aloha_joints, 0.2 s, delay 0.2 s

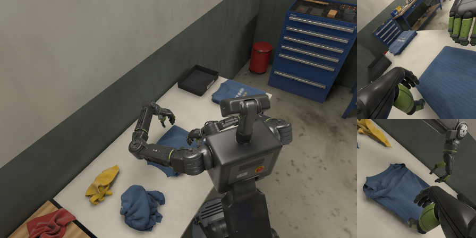R joints 60 7 -83 122 30 -95 66, 314 110 123, 0 0 -100, 80 59 0, 40, tips 15 20 124, 21 74 125, 4 74 125, -13 75 122, -28 77 110. L joints 66 43 -62 76 98 -76 -51, 532 207 124, -6 4 -100, -21 98 5, 40, tips 15 -20 124, 21 -74 126, 4 -74 125, -13 -75 122, -28 -76 110. Torso joints 436. Base. Camera -515 425 1294, 66 -18 -73, -32 -94 -6
[1.146, 0.750, -1.086, 1.331, 1.711, -1.320, -0.886, 0.41, 0.015, -0.020, 0.124, 0.021, -0.074, 0.126, 0.004, -0.074, 0.125, -0.013, -0.075, 0.122, -0.028, -0.076, 0.110, 1.044, 0.115, -1.447, 2.136, 0.523, -1.655, 1.154, 0.41, 0.015, 0.020, 0.124, 0.021, 0.074, 0.125, 0.004, 0.074, 0.125, -0.013, 0.075, 0.122, -0.028, 0.077, 0.110, 0.436, 0.000, 0.000, 0.000]

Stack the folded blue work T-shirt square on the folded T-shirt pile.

[1.177, 0.709, -1.114, 1.313, 1.653, -1.316, -0.772, 0.43, 0.015, -0.019, 0.124, 0.021, -0.075, 0.126, 0.004, -0.075, 0.125, -0.012, -0.075, 0.122, -0.028, -0.077, 0.109, 1.027, 0.096, -1.450, 2.146, 0.453, -1.857, 1.385, 0.42, 0.015, 0.020, 0.124, 0.021, 0.074, 0.125, 0.004, 0.075, 0.125, -0.012, 0.075, 0.122, -0.028, 0.077, 0.109, 0.436, 0.000, 0.000, 0.000]
